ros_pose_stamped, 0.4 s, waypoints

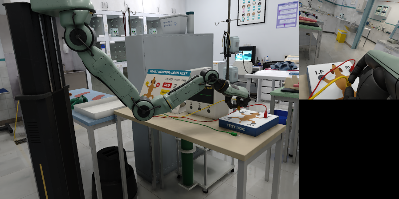R 792 191 104, 20 32 -93, 98 -7 19, 1, tips 21 41 128, 24 68 131, 8 54 76, -14 51 67. Base. Camera 447 -919 436, -10 97 -24, 99 9 -6
pose: {position: {x: 0.7916, y: 0.1906, z: 0.1041}, orientation: {x: -0.706, y: -0.681, z: -0.188, w: 0.047}}
gripper: {position: 0.0007}
thumb: {thumb_x: 0.0212, thumb_y: 0.0413, thumb_z: 0.1285}
index: {index_x: 0.0244, index_y: 0.0679, index_z: 0.1311}
middle: {middle_x: 0.0084, middle_y: 0.0544, middle_z: 0.0758}
ring: {ring_x: -0.0135, ring_y: 0.0514, ring_z: 0.0674}
base: {forward: 0.0000, left: 0.0000, turn_left: 0.000}

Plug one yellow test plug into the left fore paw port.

pose: {position: {x: 0.8338, y: 0.2440, z: 0.1037}, orientation: {x: -0.754, y: -0.561, z: -0.272, w: 0.205}}
gripper: {position: 0.0006}
thumb: {thumb_x: 0.0251, thumb_y: 0.0604, thumb_z: 0.1179}
index: {index_x: 0.0290, index_y: 0.0485, index_z: 0.1179}
middle: {middle_x: 0.0084, middle_y: 0.0545, middle_z: 0.0758}
ring: {ring_x: -0.0135, ring_y: 0.0514, ring_z: 0.0672}
base: {forward: -0.0001, left: 0.0000, turn_left: 0.000}
